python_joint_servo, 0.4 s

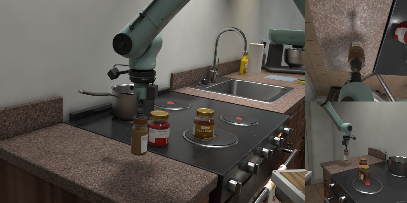R joints 27 31 -5 106 4 44 -7, 671 -385 146, -1 1 -100, -46 -89 0, 0. Camera 799 441 411, -18 -95 -25, -98 17 5
arm.servo_j([0.469, 0.533, -0.092, 1.854, 0.070, 0.764, -0.121])
arm.gripper.move(0.000)

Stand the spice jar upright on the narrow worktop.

arm.servo_j([0.437, 0.613, -0.080, 1.826, 0.077, 0.708, -0.084])
